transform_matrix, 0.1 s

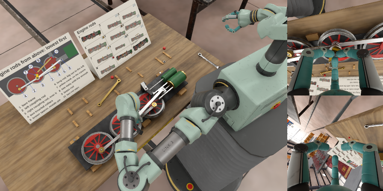R 469 -312 211, 74 36 -58, -53 83 -16, 34, tips 0 -25 133, 22 13 133, -21 12 133. L 249 442 98, 13 -3 -99, -53 84 -9, 8, tips 0 12 132, 10 -5 132, -11 -7 132. Base. Camera -188 623 1071, 46 -28 -84, -52 -85 0
right matrix: -0.423 -0.527 0.737 0.469 -0.421 0.835 0.355 -0.312 -0.802 -0.160 -0.575 0.211; gripper: 0.034; thumb: 0.000 -0.025 0.133; index: 0.022 0.013 0.133; middle: -0.021 0.012 0.133
left matrix: -0.839 -0.528 0.128 0.249 -0.536 0.844 -0.031 0.442 -0.092 -0.095 -0.991 0.098; gripper: 0.008; thumb: 0.000 0.012 0.132; index: 0.010 -0.005 0.132; middle: -0.011 -0.007 0.132
base: 0.000 0.000 0.000

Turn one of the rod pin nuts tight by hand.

right matrix: -0.423 -0.527 0.737 0.468 -0.421 0.835 0.355 -0.312 -0.802 -0.161 -0.575 0.211; thumb: 0.000 -0.024 0.133; index: 0.021 0.013 0.133; middle: -0.021 0.013 0.133
left matrix: -0.871 -0.476 0.122 0.248 -0.483 0.875 -0.027 0.442 -0.094 -0.082 -0.992 0.096; gripper: 0.000; thumb: 0.000 0.009 0.130; index: 0.005 -0.004 0.129; middle: -0.007 -0.004 0.129
